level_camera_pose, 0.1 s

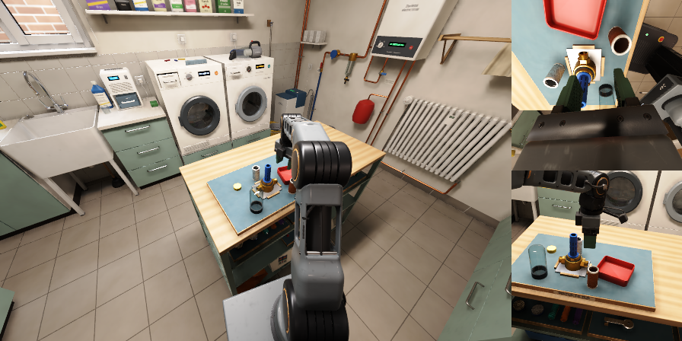R 131 471 597, 0 100 0, 69 0 -72, 52. Camera 656, 0 66 76, 100 0 0
R533618399500600500569500428052

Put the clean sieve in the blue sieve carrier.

R522615405500600500538500408052
